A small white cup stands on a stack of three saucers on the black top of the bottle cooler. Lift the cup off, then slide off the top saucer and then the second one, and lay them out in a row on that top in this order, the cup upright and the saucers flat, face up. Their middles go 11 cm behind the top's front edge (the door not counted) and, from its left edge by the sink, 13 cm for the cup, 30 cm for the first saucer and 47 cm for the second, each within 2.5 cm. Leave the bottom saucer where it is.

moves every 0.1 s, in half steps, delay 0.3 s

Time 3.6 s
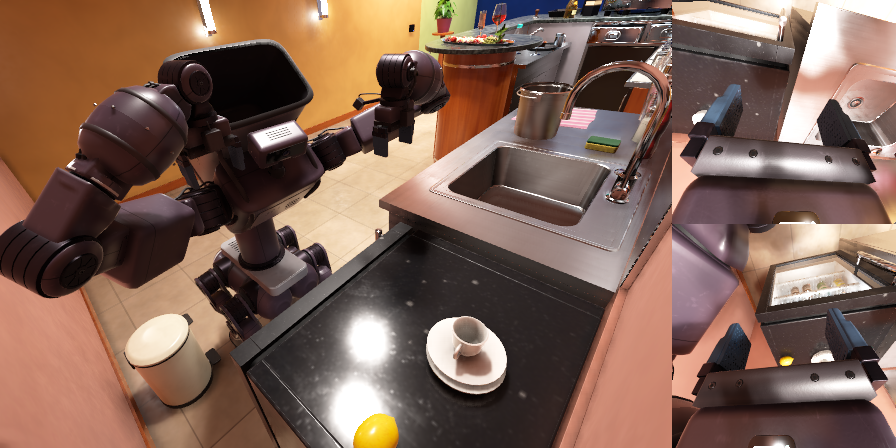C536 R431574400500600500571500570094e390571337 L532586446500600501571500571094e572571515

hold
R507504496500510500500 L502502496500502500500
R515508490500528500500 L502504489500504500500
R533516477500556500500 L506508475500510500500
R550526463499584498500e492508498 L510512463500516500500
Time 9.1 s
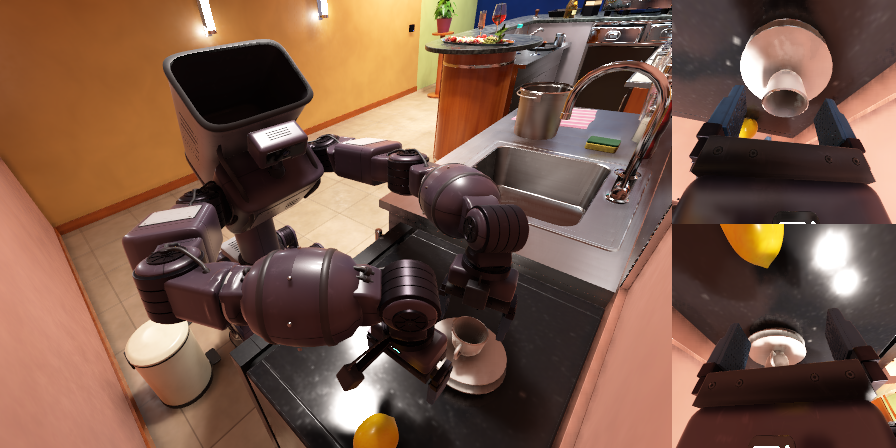C536 R517625317505600505430500571094e432587335 L550623336490598483586500449085e539595427

R500500500 L496530490
hold
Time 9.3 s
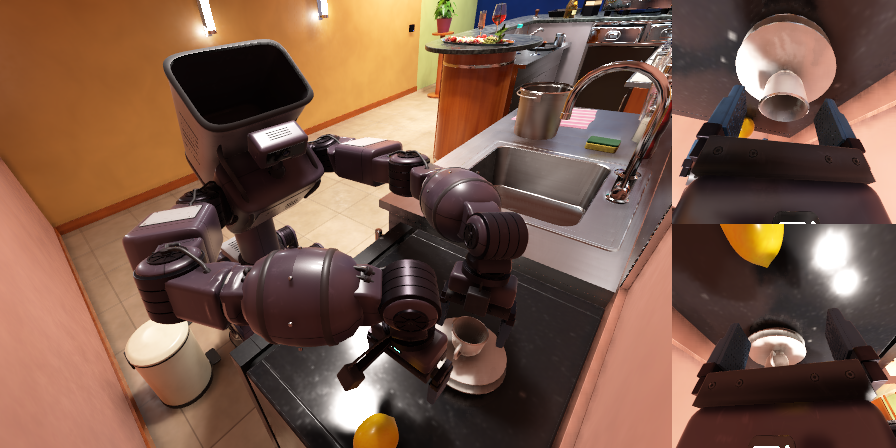C536 R517625317505600505430500571094e432587335 L549629334489598483586501450085e537597426

L497504499
hold
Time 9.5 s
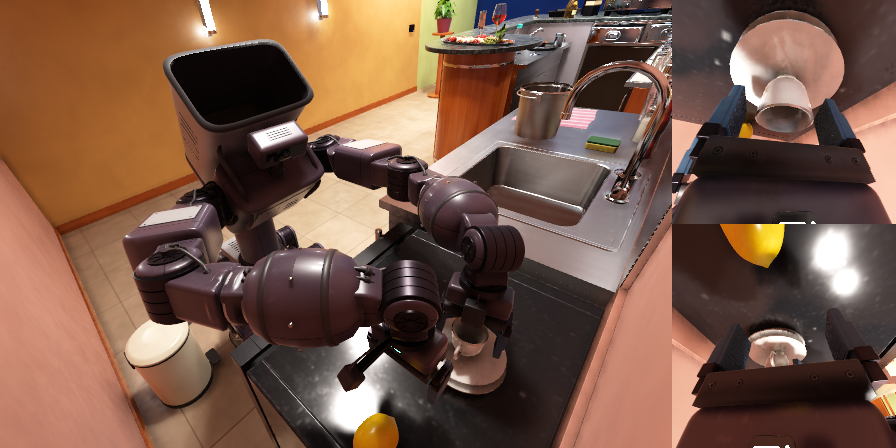C536 R517625317505600505430500571094e432587335 L549631333489598483586500450085e537599425

hold
hold
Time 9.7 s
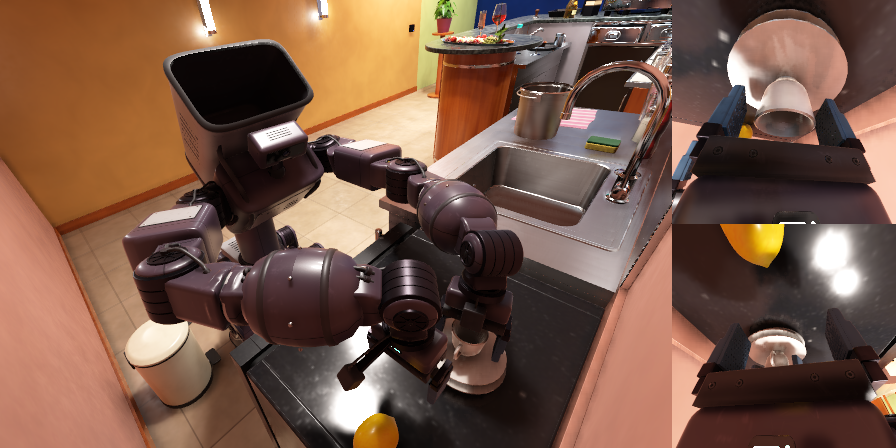C536 R517625317505600505430500571094e432587335 L548631333489598483586500449085e536599425

L500498500500500500466
L500498500
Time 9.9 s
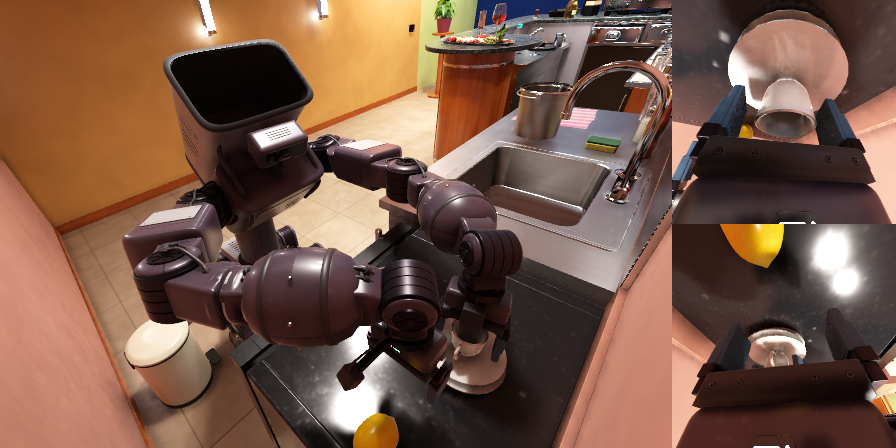C536 R517625317505600505430500571094e432587335 L548632333489598483586500449085e537599425

hold
hold
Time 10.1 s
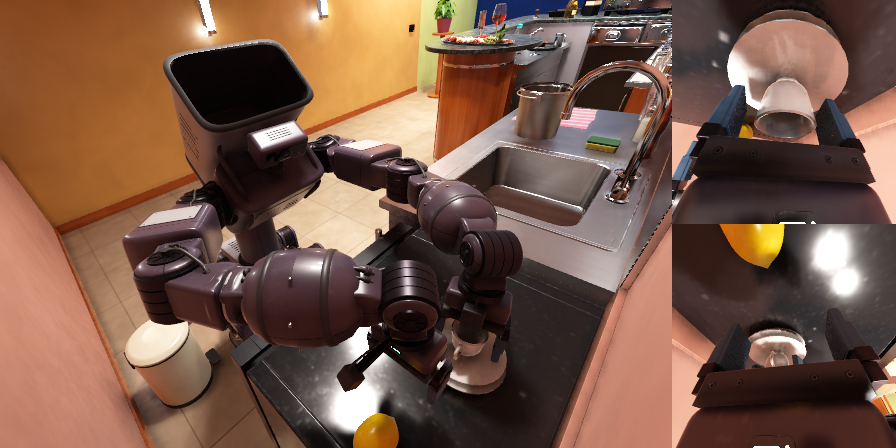C536 R517625317505600505430500571094e432587335 L548632333489598483586500449085e537599425

hold
hold
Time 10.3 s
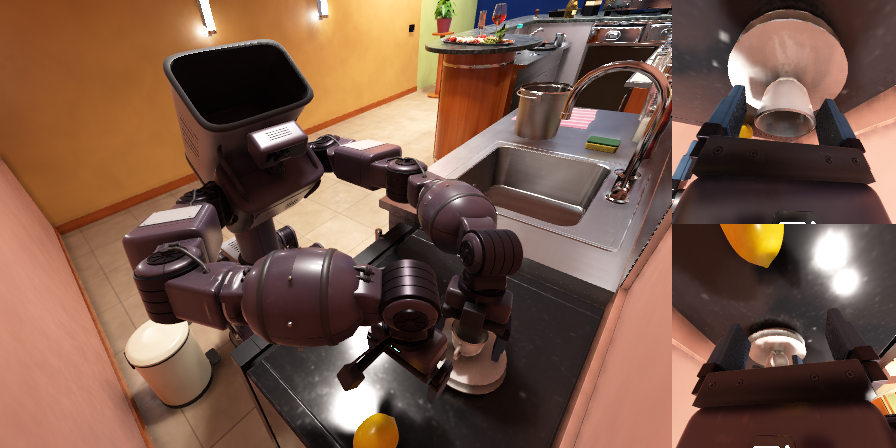C536 R517625317505600505430500571094e432587335 L548632333489598483586500449077e536599425

hold
hold
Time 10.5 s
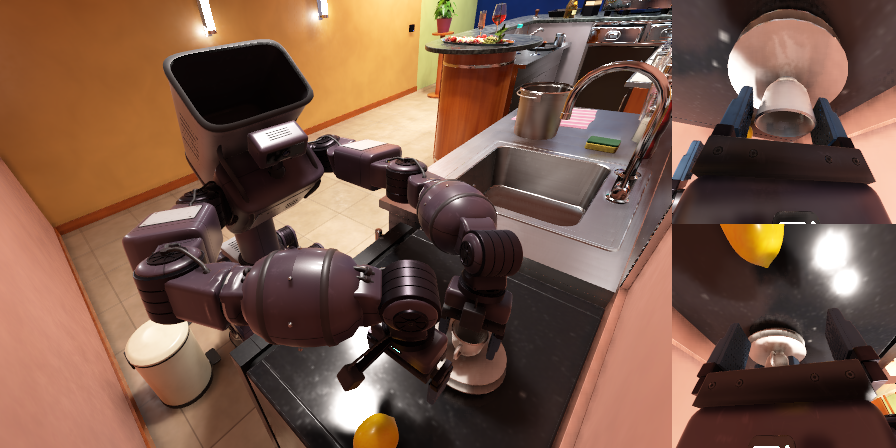C536 R517625317505600505430500571094e432587335 L548632333489598483586500449059e536599425

hold
L500490514500500500490
L499478532
L499472555
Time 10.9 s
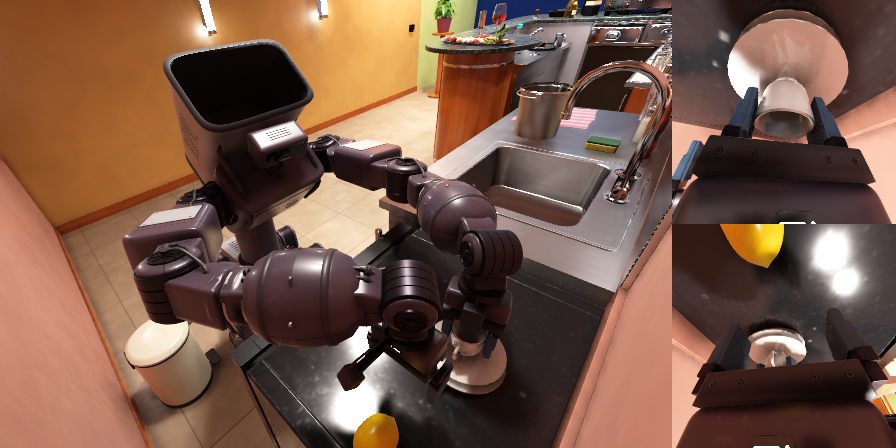C536 R517625317505600505430500571094e432587335 L548632333489598483586500449059e536599425

L494476570e580490575
L494488587e585494586
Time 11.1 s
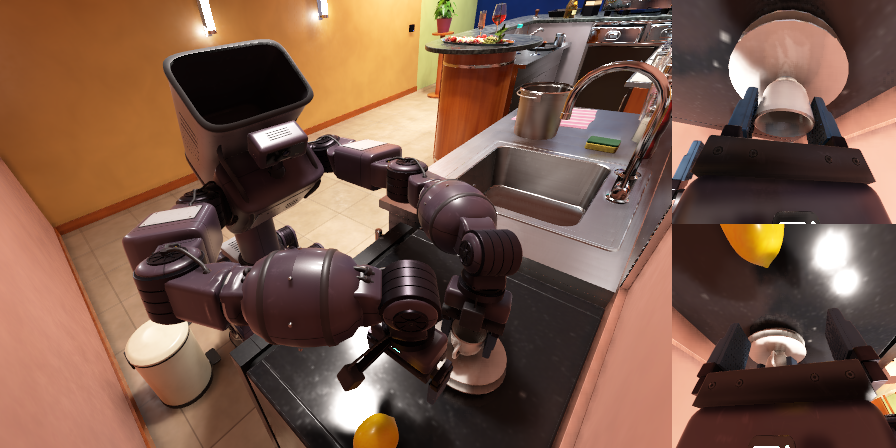C536 R517625317505600505430500571094e432587335 L548631335490598483586500450059e542598429

L493500597500500500500e582502595
L493510604e575508599
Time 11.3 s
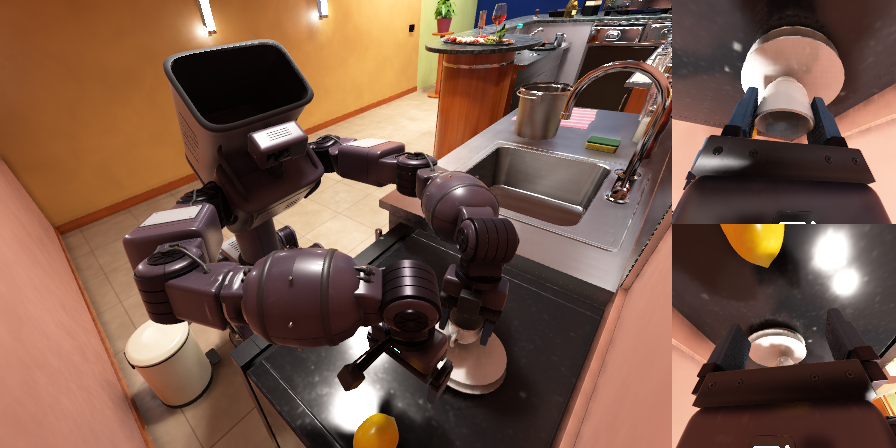C536 R517625317505600505430500571094e432587335 L548628341490598483586500450059e550597436

L493510604e563506595
L493510604501500502500e554506593
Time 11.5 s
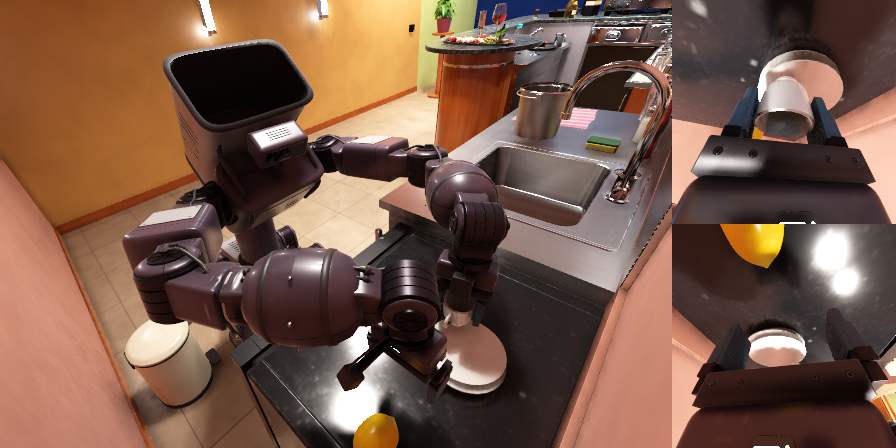C536 R517625317505600505430500571094e432587335 L547627351490598482586500450059e559598446

L493510604e547504593
L493512601e539504591
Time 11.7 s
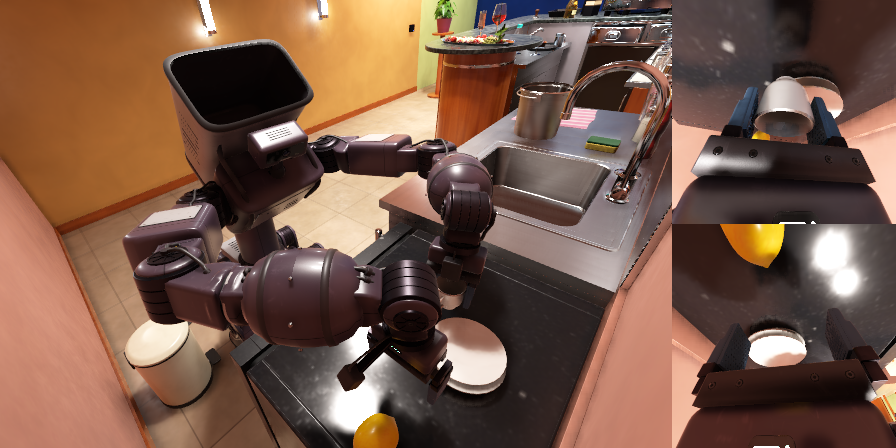C536 R517625317505600505430500571094e432587335 L546628362490598482586499450059e566598456

L494514596e531504587
L494520584e524506575
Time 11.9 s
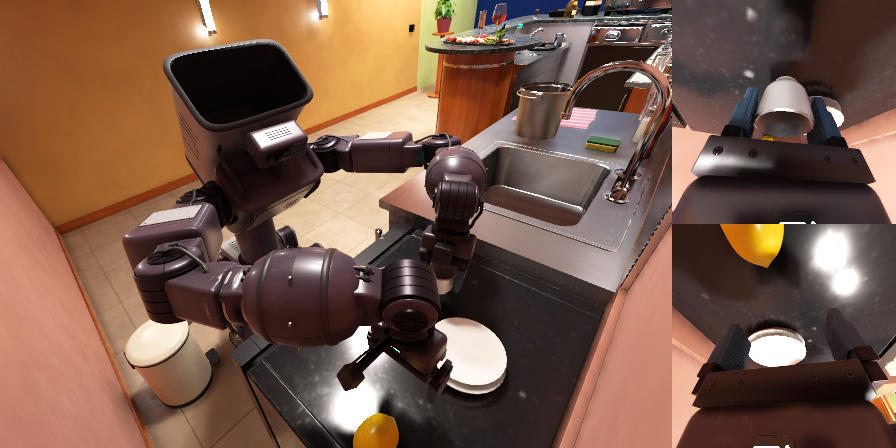C536 R517625317505600505430500571094e432587335 L545630376490598482587500450059e572599466

L494528570e519510564
L495530553e513510551
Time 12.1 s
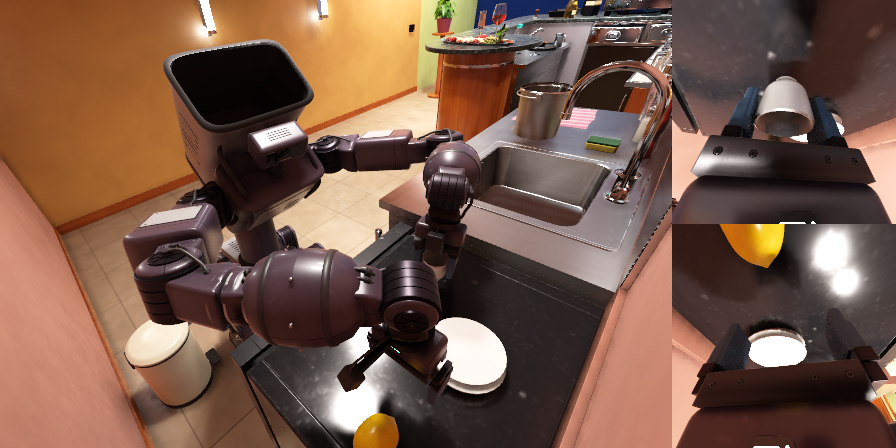C536 R517625317505600505430500571094e432587335 L545631383490598482586500450059e575599475

L497524540
L499518524
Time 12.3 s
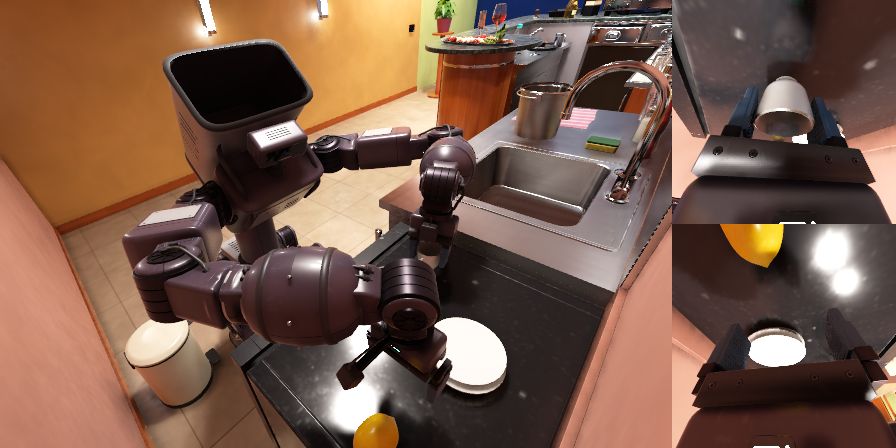C536 R517625317505600505430500571094e432587335 L544634392490598482586500450059e577600482

L499516510
L500512500
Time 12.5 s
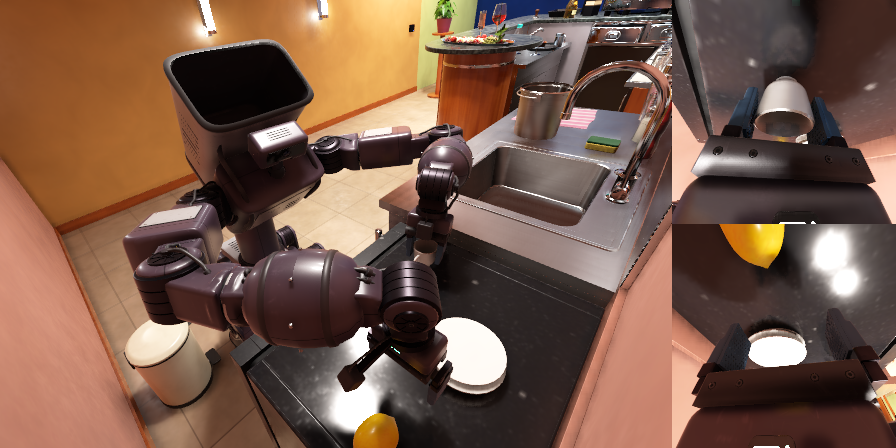C536 R517625317505600505430500571094e432587335 L544637397490598483586500450059e578601486

hold
hold
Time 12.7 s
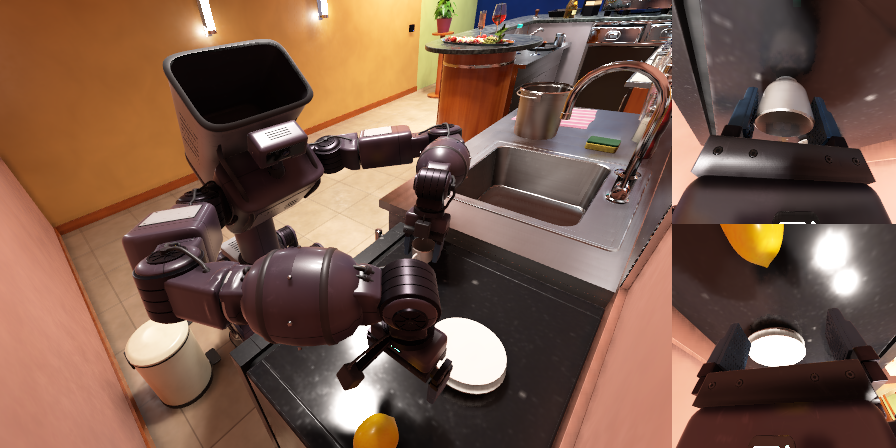C536 R517624317505600505430500571094e432587335 L543638399490598482586500450059e578602487

L500498500
hold
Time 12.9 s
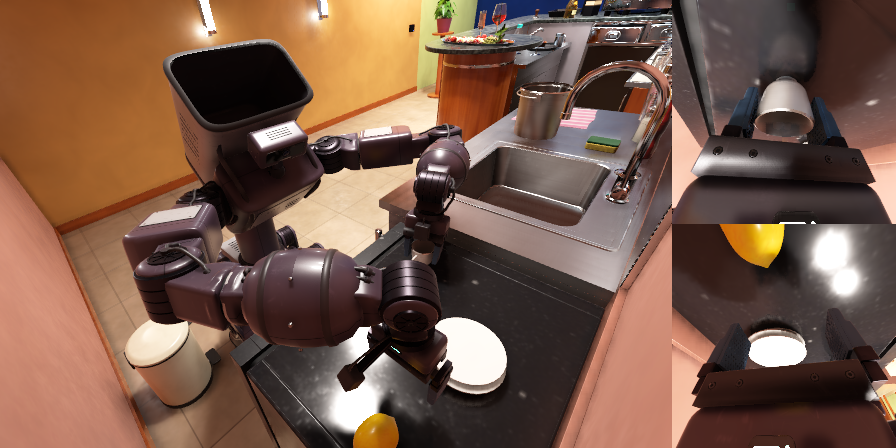C536 R517625317505600505430500571094e432587335 L544640399489598483586501450059e579602487

hold
L500500500
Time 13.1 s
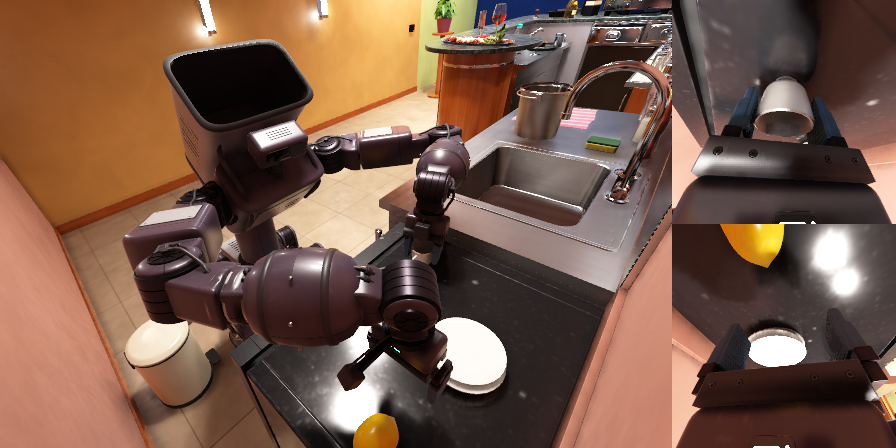C536 R517625317505600505430500571094e432587335 L543639399490598483586500450059e578602487

L500504500
L500510500
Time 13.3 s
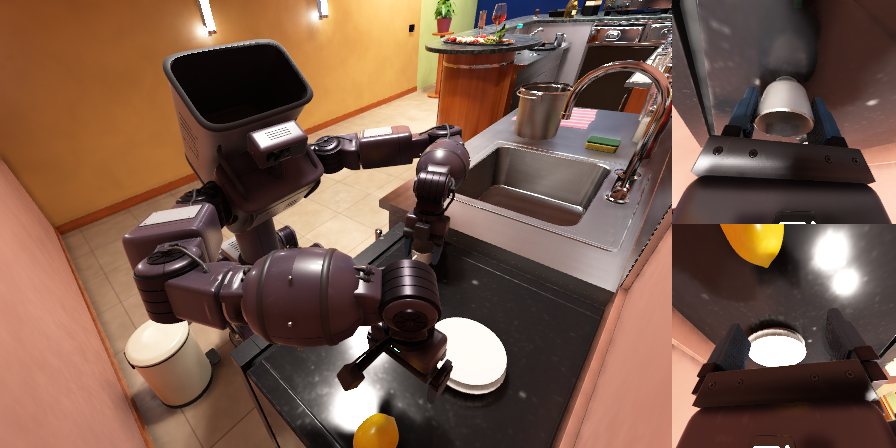C536 R517625317505600505430500571094e432587335 L544640399489598483586500450059e578602487

L500512500
L500500500
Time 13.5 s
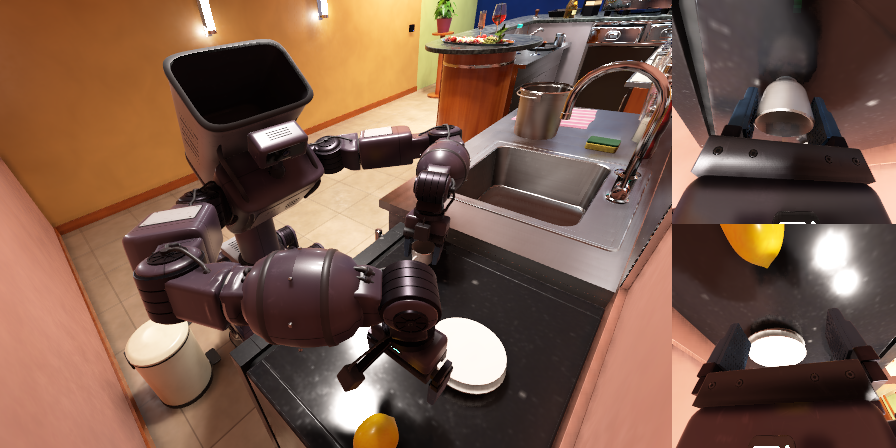C536 R517625317505600505430500571094e432587335 L544640399490598483586500450059e578602487

hold
hold
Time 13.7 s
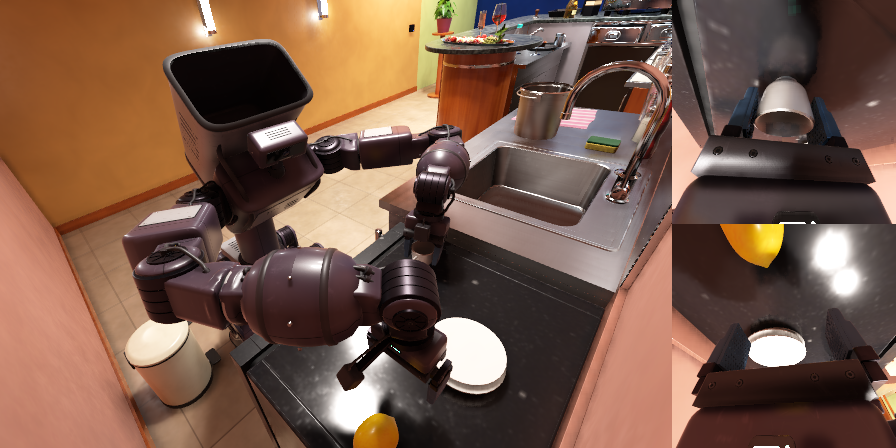C536 R517625317505600505430500571094e432587335 L544640399490598482586500450059e578602487

hold
hold
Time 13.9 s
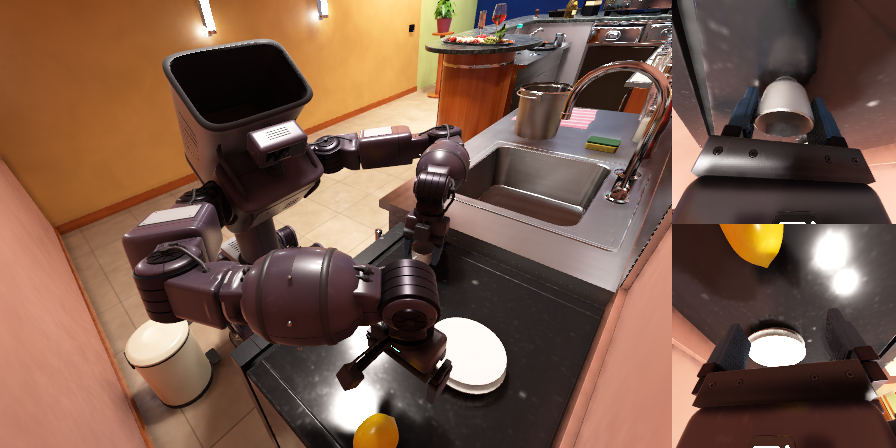C536 R517625317505600505430500571094e432587335 L544640399489598483586501450059e578602487

hold
R500500500
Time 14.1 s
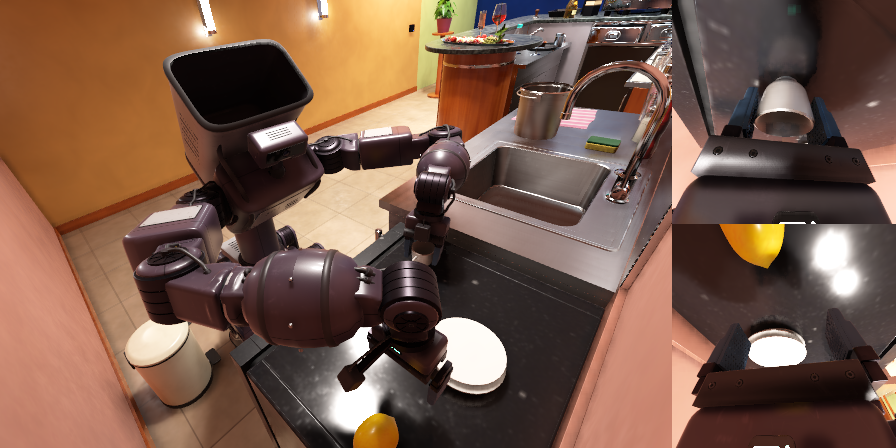C536 R517625317505600505430500571094e432587335 L544640399489598483586500450059e578602487

hold
hold
L500500500500500500535
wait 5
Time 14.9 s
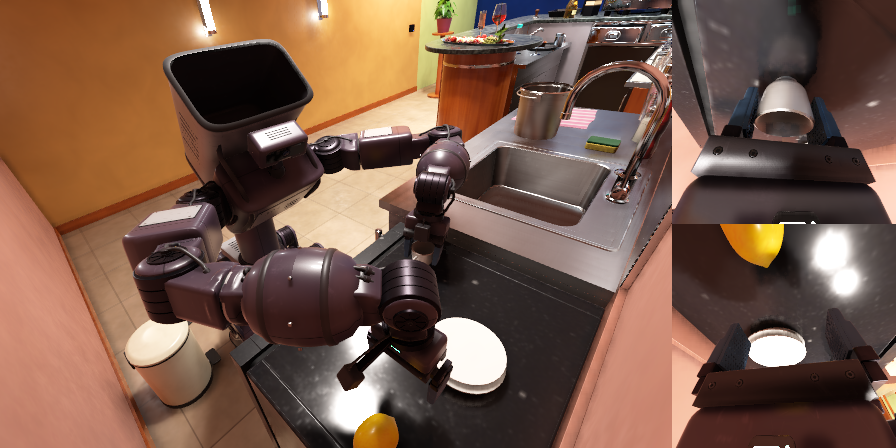C536 R517625317505600505430500571094e432587335 L544640399489598483586500450059e578602487

hold
hold
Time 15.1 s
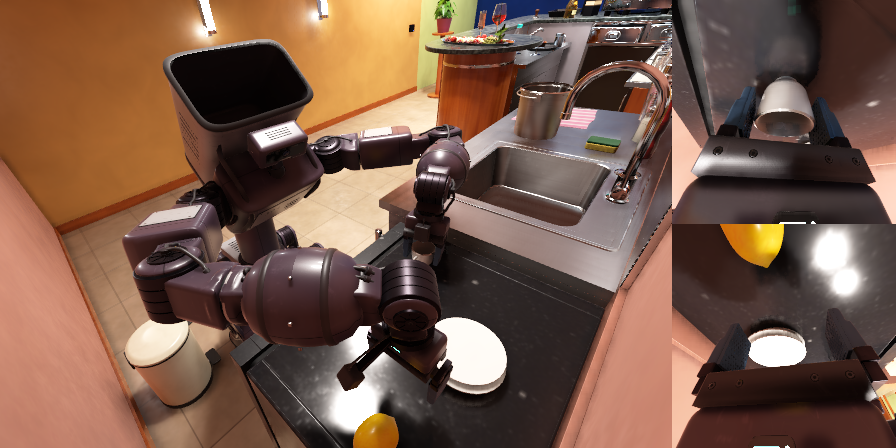C536 R517625317505600505430500571094e432587335 L544640399489598483586500450079e578602487

R503500501 L500490500
R508502502 L500470500
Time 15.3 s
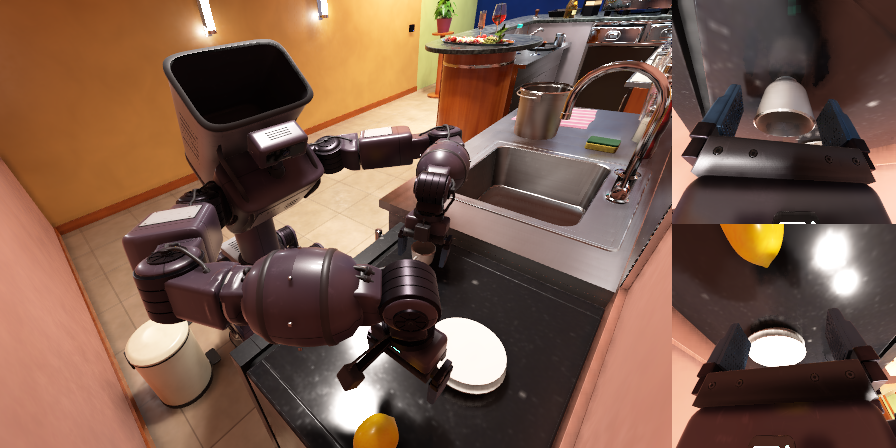C536 R517625317505600505430500571094e432587335 L544640399489598483586500450094e578602487

R513502501 L502446496
R517504501 L506430487500502500500
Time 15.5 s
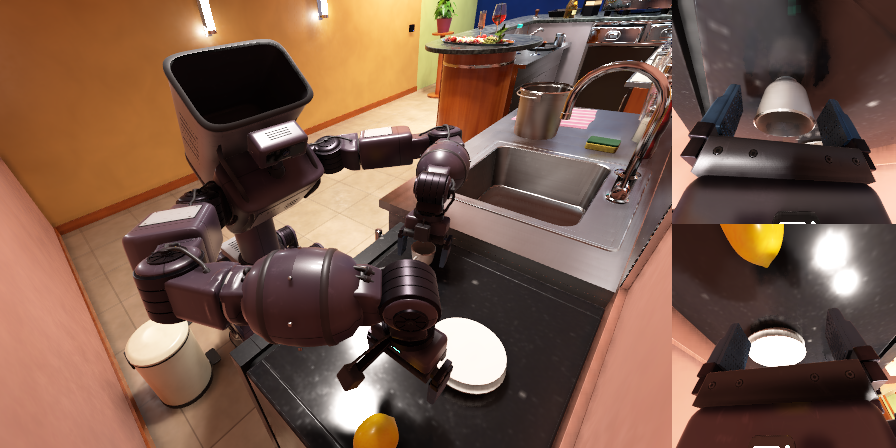C536 R517625317505600505430500571094e432587335 L544640399489598483586501450094e578602487

R521506503 L516440462502506499500
R527508505 L531470429504512495500e481486429
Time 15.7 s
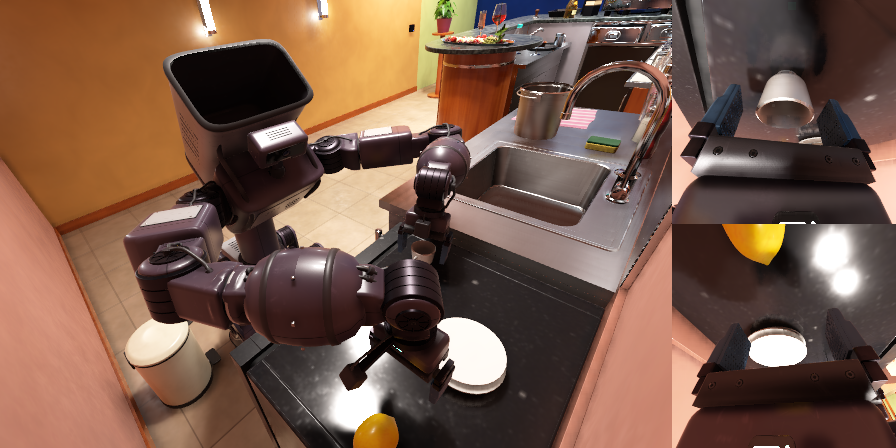C536 R518625317505600505430500571094e433587335 L544634399489598483586500450094e578600487

R528508503 L542496405506514494500e475494412
R531508504 L545504398506516494500e468498404
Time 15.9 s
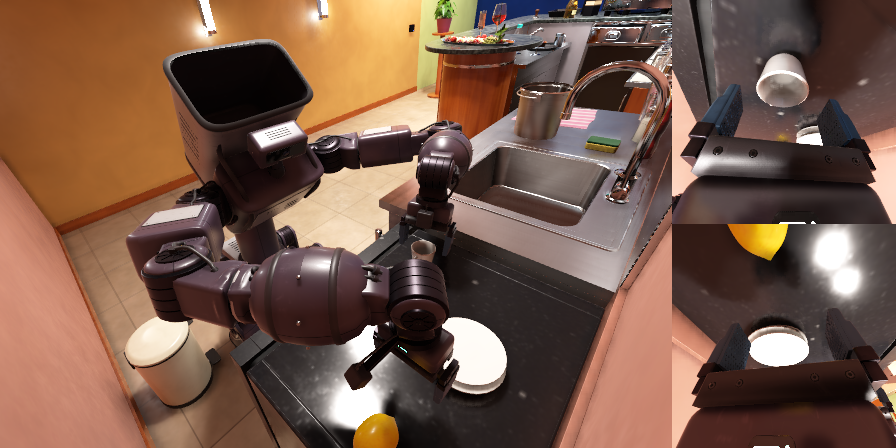C536 R520625318505600505430500571094e436587336 L545627396489598483585500448094e577598483

R528504503 L545508398506516494500e460502403
R528504503 L545506398506516494500e450500399
